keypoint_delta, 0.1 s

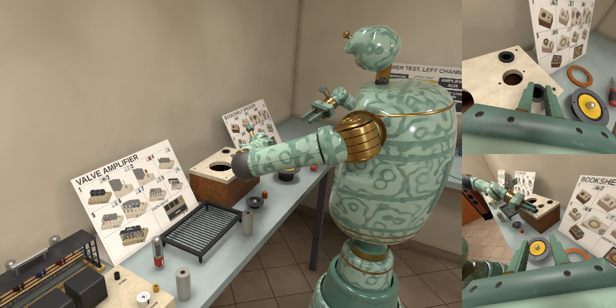R 363 468 1493, -81 43 -39, -44 -2 90, 40. L 84 576 1333, -15 54 82, 98 -1 19, 22. Base. Camera 735, 0 40 92, 100 0 0

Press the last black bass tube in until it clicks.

R498500502501501499501501499 L499507501504507496495507494
